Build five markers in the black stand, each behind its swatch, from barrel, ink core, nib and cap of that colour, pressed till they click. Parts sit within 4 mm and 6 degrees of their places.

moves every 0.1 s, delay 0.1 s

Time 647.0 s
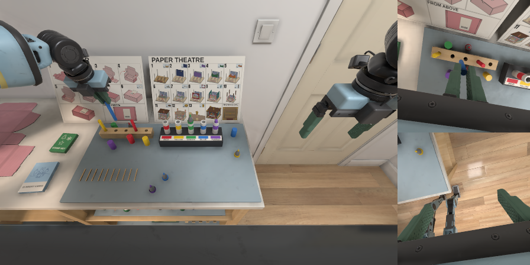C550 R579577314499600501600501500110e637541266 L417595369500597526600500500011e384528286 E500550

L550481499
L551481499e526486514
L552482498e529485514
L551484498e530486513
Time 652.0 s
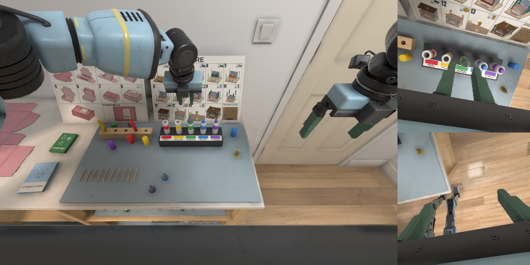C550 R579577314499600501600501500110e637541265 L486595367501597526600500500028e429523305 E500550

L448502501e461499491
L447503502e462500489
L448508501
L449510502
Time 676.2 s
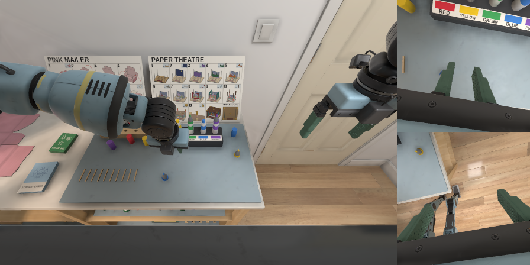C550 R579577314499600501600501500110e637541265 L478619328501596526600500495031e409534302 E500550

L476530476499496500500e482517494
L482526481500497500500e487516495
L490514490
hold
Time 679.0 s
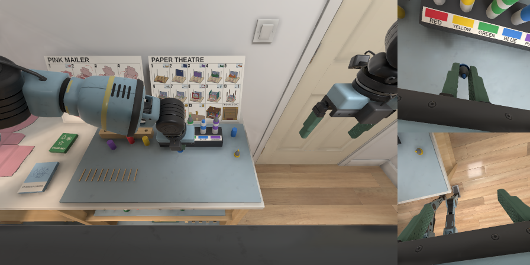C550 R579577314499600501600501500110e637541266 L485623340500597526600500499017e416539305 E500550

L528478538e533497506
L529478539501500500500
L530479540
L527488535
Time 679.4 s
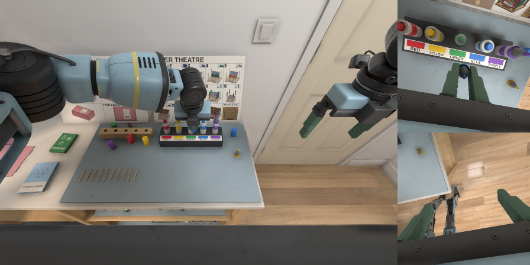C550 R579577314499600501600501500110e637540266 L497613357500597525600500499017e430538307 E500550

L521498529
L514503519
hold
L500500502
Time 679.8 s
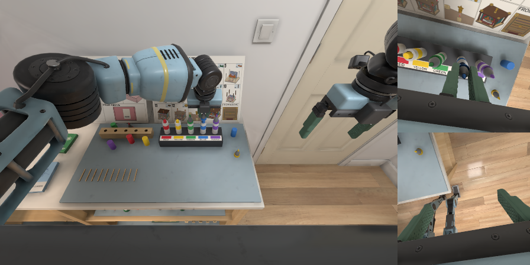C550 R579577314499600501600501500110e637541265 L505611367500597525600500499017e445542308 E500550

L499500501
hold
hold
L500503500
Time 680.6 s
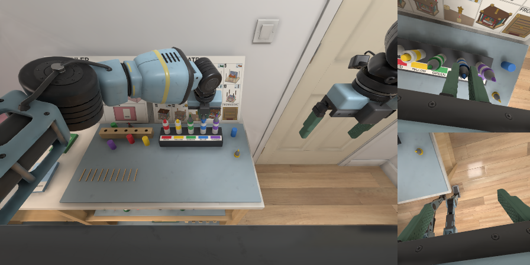C550 R579577314499600501600501500110e637541266 L505614367500597526600500500017e445543308 E500550

L500514501
L500514501e504505500
L499516500
L499516500
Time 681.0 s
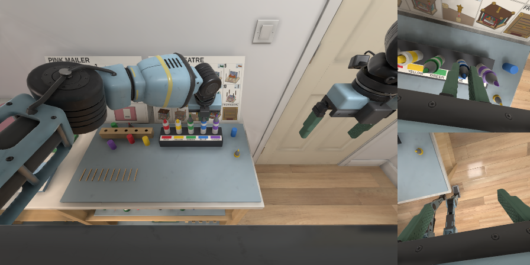C550 R579577315499600502600501500110e637541266 L505617368500596527600500500017e446545308 E500550

L499514500
L499504499
L499495498
L499493499
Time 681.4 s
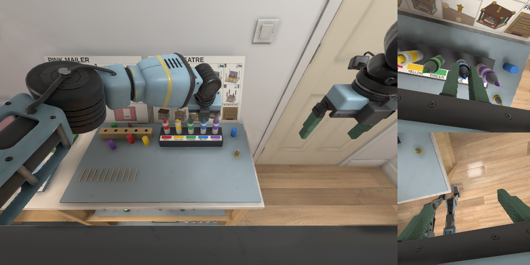C550 R579577314499600501600501500110e637541266 L505617368500596526600500500017e446545308 E500550

L500493499
hold
hold
hold
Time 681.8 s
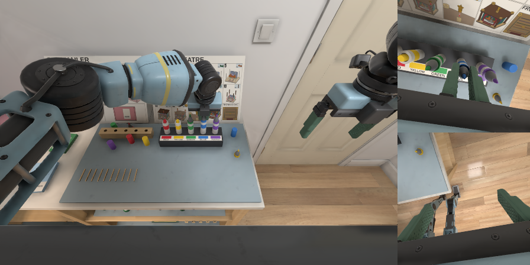C550 R579577314499600501600501500110e637540265 L505615367500596526600500500017e445544308 E500550

L500503500
L500506500500500500514
L500505500
hold
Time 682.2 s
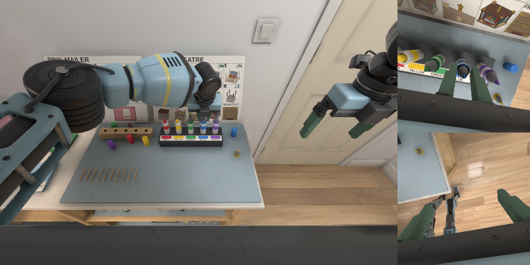C550 R579577314499600501600501500110e637540265 L505617367500597526600500500030e446544308 E500550

hold
L500498500
L500485500
L500470500
L503458498501504499500e494474499
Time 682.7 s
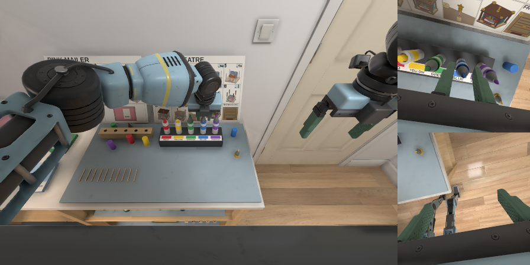C550 R579577314499600501600501500110e637540265 L505614367500597526600500500031e445543308 E500550

L508454495502508499500e494472498
L519460488502510499500e500477498
L530475479502511499500e507485498
L537495474503511499500e512494498
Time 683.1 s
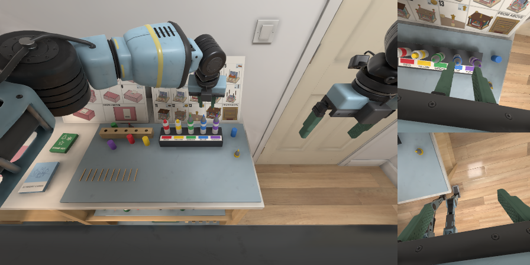C550 R579577314499600501600501500110e637541266 L509596365504596528600499490031e444533307 E500550

L539512473503511499500e516503498
L537528474503511499500e518513500
L533534477503511498500e517516500
L529538480503510498500
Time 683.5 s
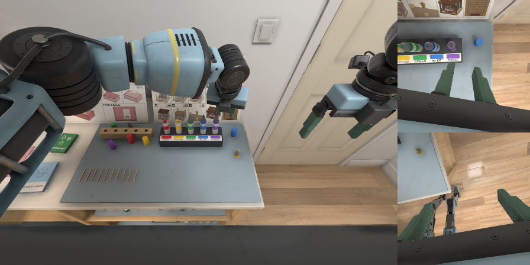C550 R579577314499600501600501500110e637541266 L525600354510594531596498473031e450533307 E500550

L526540482504510499500
L522545484504511499500
L518545488504510499500
L512540492504509499500e510522497
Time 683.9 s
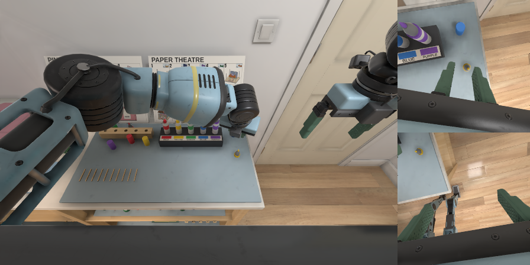C550 R579577314499600501600501500110e637540265 L537617346517592534591499459031e457543306 E500550

L507531496503507499500e507515497
L502518499
hold
hold
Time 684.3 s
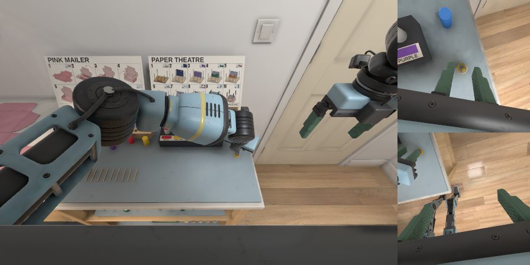C550 R579577314499600501600501500110e637540265 L540631344521591536587500450031e460551305 E500550

hold
L501508500
L502517501
L501523500
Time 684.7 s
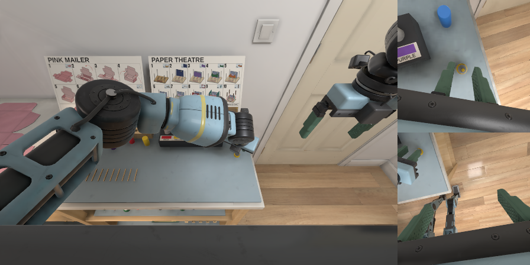C550 R579577314499600501600501500110e637540265 L541633344521591536587499450031e461552305 E500550

L500522500
L500517500
L500510500
L500504500
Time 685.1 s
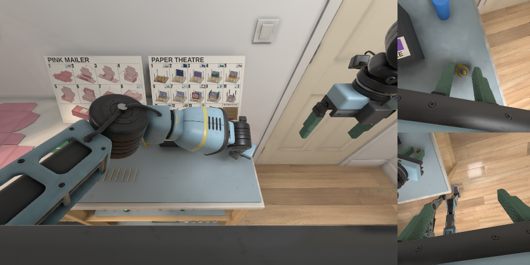C550 R579577314499600501600501500110e637541265 L541641344521591536587500450031e462558303 E500550

hold
hold
L500500500500500500469
hold
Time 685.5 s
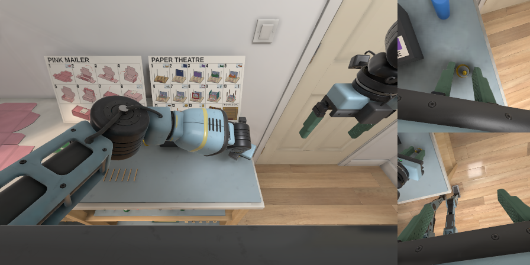C550 R579577314499600501600501500110e637540265 L541642344521591536587500450030e463559303 E500550

hold
hold
L500498500
L498486501
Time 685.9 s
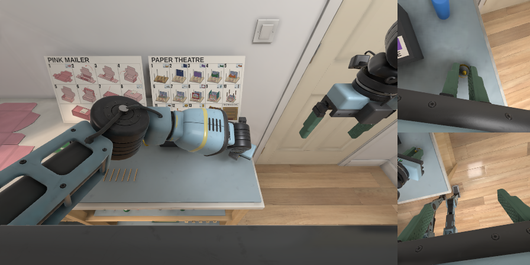C550 R579577314499600501600501500110e637540265 L541642344521591536587500450017e463559303 E500550

L495472502e491478506
L488462505e483470508
L480459508e475470509
L472461511e469472508
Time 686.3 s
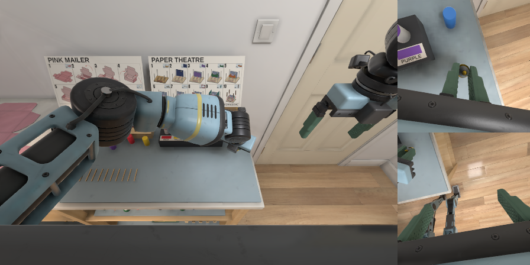C550 R579577314499600501600501500110e637540266 L537629345521591537587500450017e458551305 E500550

L468464512
L464468514
L462472514
L460474516e463481500
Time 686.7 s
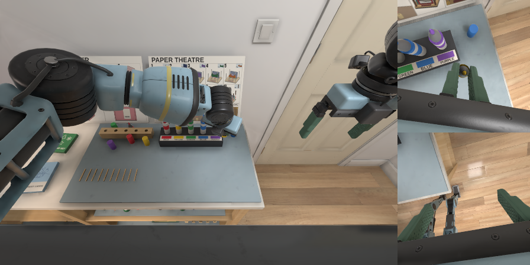C550 R579577314499600501600501500110e637540265 L523614351521591536587500450017e444540308 E500550

L459476516e464483497
L457480517e463487495
L455481518
L455490517
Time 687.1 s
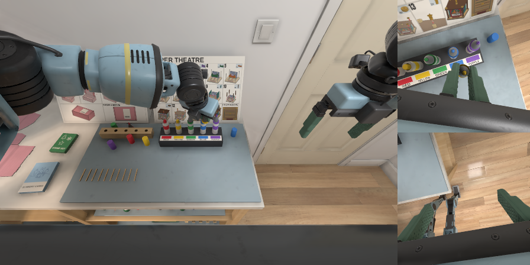C550 R579577315499600501600501500110e637540266 L504604358522591537587500450017e428533307 E500550

L455492518
L456503517e471502493
L459513515
L472521511
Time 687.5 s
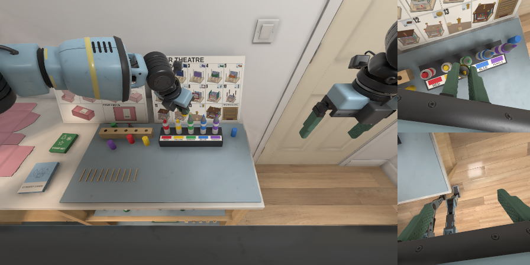C550 R579577314499600501600501500110e637540265 L485603365521591536587499450017e413532303 E500550

L486523506
L495518502
hold
hold
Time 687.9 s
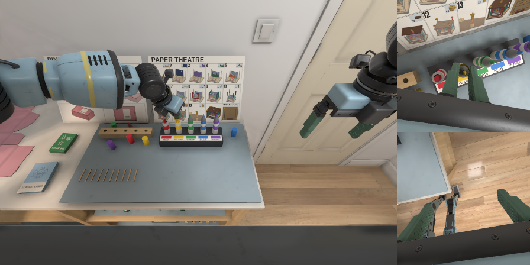C550 R579577314499600501600501500110e637540265 L479611367521591536587500450017e409538302 E500550

hold
L500501500
L500504500
L500507499
L500510499
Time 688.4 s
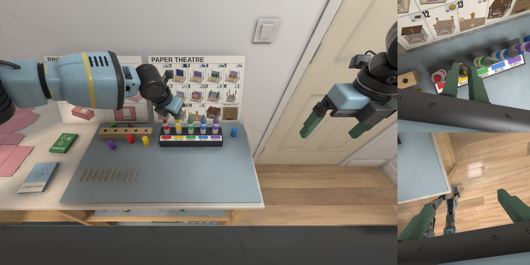C550 R579577314499600501600501500110e637540265 L479612367521591536587500450017e409538303 E500550

L500512500
L500514501
L501513502
L501515501e505505502
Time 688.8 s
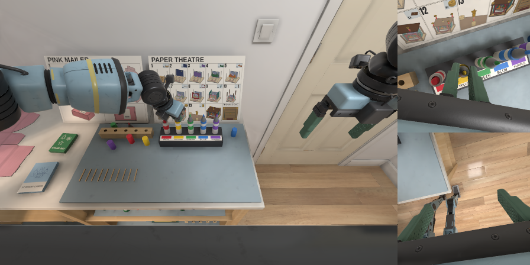C550 R579577314499600501600501500110e637540266 L479616368522590537587500450017e410541303 E500550

L500515500
L499513499
L498504498
L497495497
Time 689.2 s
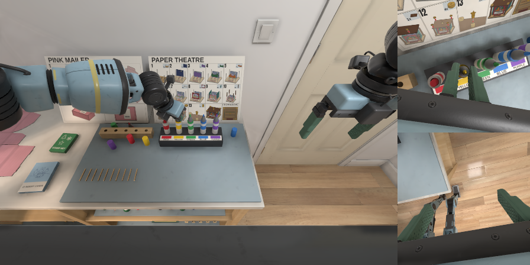C550 R579577314499600501600501500110e637541266 L480616368522590538587500450017e410540304 E500550

L498493498
hold
hold
hold
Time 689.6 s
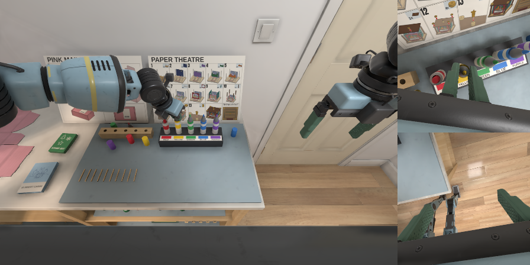C550 R579576314499600501600501500110e637540265 L479614367521591536587500450017e409539303 E500550

hold
L500503500
L500506500500500500514
hold
hold
